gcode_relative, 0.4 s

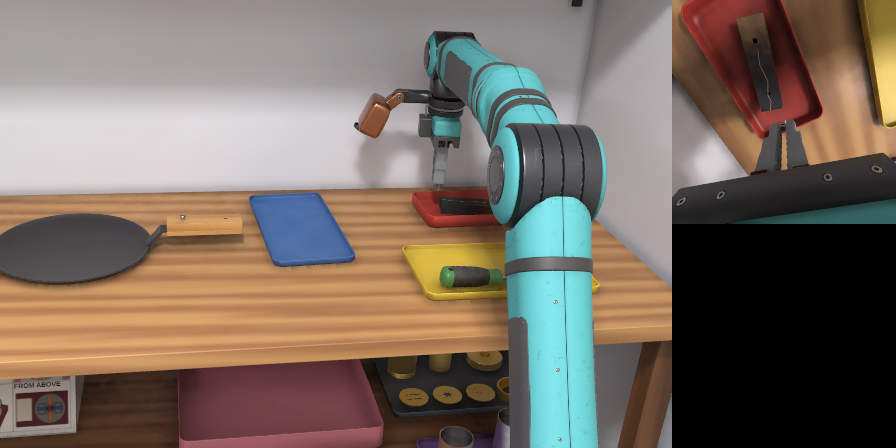R 916 114 81, 0 0 -100, -100 -6 0, 8. Camera -545 248 636, 91 3 -42, 6 -100 6

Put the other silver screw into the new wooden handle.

G91 G1 X-45.9 Y87.7 Z18.4 A0.1 B-0.2 C2.5 S0.0
